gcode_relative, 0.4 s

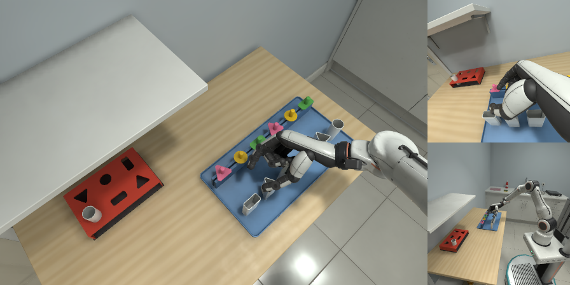R 509 -392 159, 36 68 -64, 89 -46 0, 28, tips 21 31 177, 22 101 178, 9 62 105, -14 57 94, -31 55 84. Base. Camera 464 -120 839, 26 -37 -89, -84 -55 -2

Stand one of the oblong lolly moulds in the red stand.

G91 G1 X-46.4 Y-72.0 Z-10.7 A-4.0 B1.8 C9.1 S28.9
